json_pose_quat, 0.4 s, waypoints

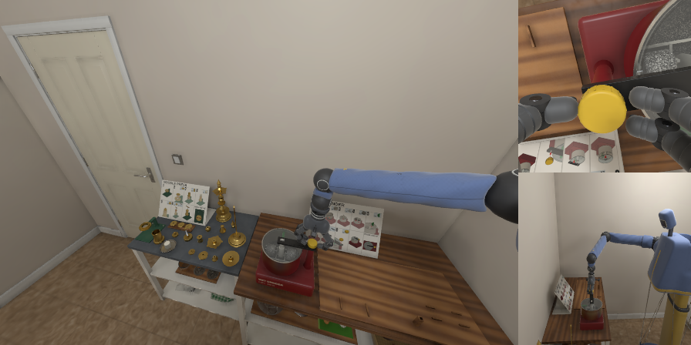R 739 -20 1064, -1 0 -100, 14 99 0, 45, tips 0 -35 159, 15 32 160, -15 32 160. Base. Camera 144 26 1768, 82 30 -50, 34 -94 0
{"arm": {"position": [0.739, -0.020, 1.064], "rotation": [0.005, -0.072, -0.997, 0.001], "gripper": 0.045, "thumb": [0.000, -0.035, 0.159], "index": [0.015, 0.032, 0.160], "middle": [-0.015, 0.032, 0.160]}, "base": [0.000, 0.000, 0.000]}

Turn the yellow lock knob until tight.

{"arm": {"position": [0.739, -0.021, 1.064], "rotation": [0.006, 0.329, -0.944, -0.001], "gripper": 0.043, "thumb": [0.000, -0.034, 0.158], "index": [0.015, 0.031, 0.160]}}
